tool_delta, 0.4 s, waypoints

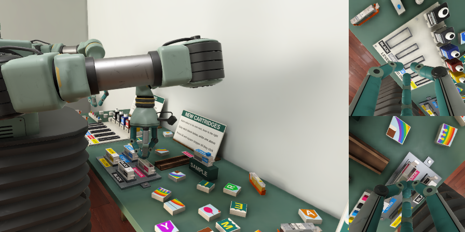R -78 325 730, 2 99 -13, -75 -8 -66, 0, tips 0 -6 146, 5 3 147, -6 3 146. L -346 261 1131, 0 100 0, 83 0 55, 17, tips 0 16 147, 14 -8 147, -14 -9 146. Base. Camera 390, 1 26 97, 100 -5 0

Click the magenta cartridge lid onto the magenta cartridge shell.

R513391490493527474517t500483500i515509500m486508500 L500501501500500500501t500500500i500500500m500500500 B500500500
